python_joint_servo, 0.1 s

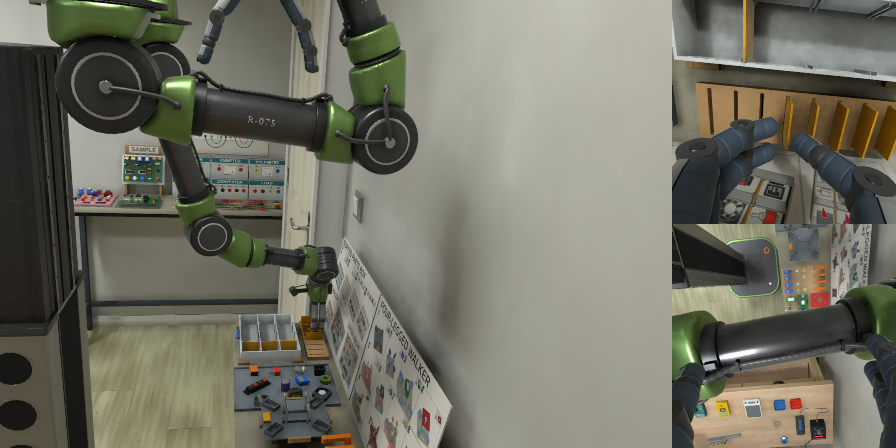R joints -4 76 129 -3 115 2, 273 -202 1619, 0 0 -100, 100 0 0, 126, tips 0 -75 146, 12 74 147, -12 74 147. L joints 17 11 65 -41 -69 -93, 496 416 865, 0 0 -100, -1 100 0, 11, tips 0 15 146, 12 -13 147, -12 -13 146. Torso joints 829. Base. Camera 235 -981 1625, 20 93 -30, 98 -18 8
right.servo_j([-0.069, 1.327, 2.258, -0.048, 2.002, 0.033])
right.gripper.move(0.126)
right.move_thumb(0.000, -0.075, 0.146)
right.move_index(0.012, 0.074, 0.147)
right.move_middle(-0.012, 0.074, 0.147)
left.servo_j([0.292, 0.191, 1.132, -0.721, -1.196, -1.620])
left.gripper.move(0.011)
left.move_thumb(0.000, 0.015, 0.146)
left.move_index(0.012, -0.013, 0.147)
left.move_middle(-0.012, -0.013, 0.146)
torso.move(0.829)
base.move(0.000, 0.000, 0.000)

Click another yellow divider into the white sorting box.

left.servo_j([0.292, 0.199, 1.100, -0.727, -1.178, -1.603])
left.gripper.move(0.010)
left.move_middle(-0.012, -0.013, 0.147)
